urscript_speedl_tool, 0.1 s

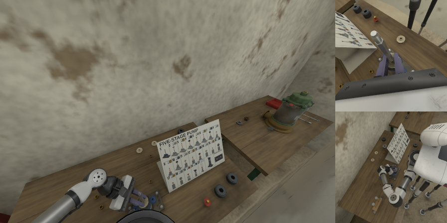R -111 607 148, 71 69 -11, -15 0 -99, 17. Base. Camera 734, 0 61 79, 100 0 0

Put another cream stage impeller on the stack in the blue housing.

speedl(in_tool([0.035, 0.000, -0.035, -0.01, 0.02, 0.03]), a=5)
rq_move(182)
set_base([0.000, 0.000, 0.00])
